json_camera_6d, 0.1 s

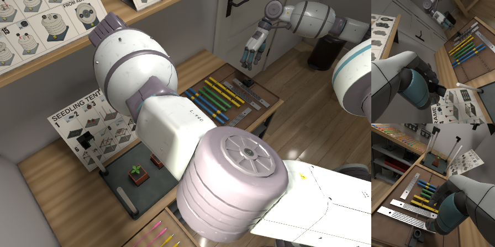R 336 -303 1205, 5 67 74, -79 48 -39, 36, tips 21 30 153, 34 86 155, 9 86 155. L -151 -180 814, -28 39 88, -59 65 -48, 22, tips 20 -37 153, 34 -78 154, 8 -80 154. Base. Camera 1003, -1 -57 -82
{"right": {"position": [0.336, -0.303, 1.205], "rotation": [0.616, 0.566, -0.548, -0.786, 0.482, -0.386], "gripper": 0.036, "thumb": [0.021, 0.030, 0.153], "index": [0.034, 0.086, 0.155], "middle": [0.009, 0.086, 0.155]}, "left": {"position": [-0.151, -0.180, 0.814], "rotation": [0.760, 0.648, -0.049, -0.587, 0.652, -0.480], "gripper": 0.022, "thumb": [0.020, -0.037, 0.153], "index": [0.034, -0.078, 0.154], "middle": [0.008, -0.080, 0.154]}, "base": [0.000, 0.000, 0.000]}

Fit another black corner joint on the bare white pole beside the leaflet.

{"right": {"position": [0.350, -0.283, 1.251], "rotation": [0.629, 0.622, -0.466, -0.777, 0.516, -0.361], "gripper": 0.036, "thumb": [0.021, 0.030, 0.154], "index": [0.034, 0.086, 0.155], "middle": [0.009, 0.086, 0.154]}, "left": {"position": [-0.147, -0.174, 0.831], "rotation": [0.855, 0.516, -0.052, -0.471, 0.728, -0.498], "gripper": 0.006, "thumb": [0.023, -0.062, 0.145], "index": [0.032, -0.065, 0.150], "middle": [0.009, -0.068, 0.150]}, "base": [0.000, 0.000, 0.000]}
